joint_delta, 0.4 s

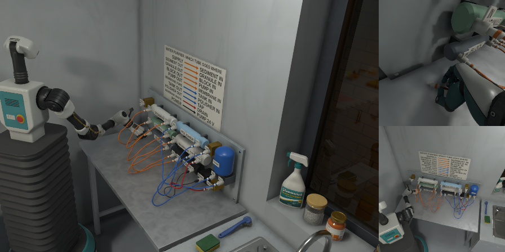R joints 31 8 55 -35 -69 112, 582 -418 832, 42 -6 -91, -15 -99 0, 5, tips 18 33 106, 18 62 108, 6 44 74, -10 40 66, -21 39 60. Torso joints 397. Base. Camera -1403 -1235 1970, 87 21 -44, 26 -97 5

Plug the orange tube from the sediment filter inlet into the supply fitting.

R506501459493534516501t500500500i500500500m500500500r500500500l500500500 B500500500
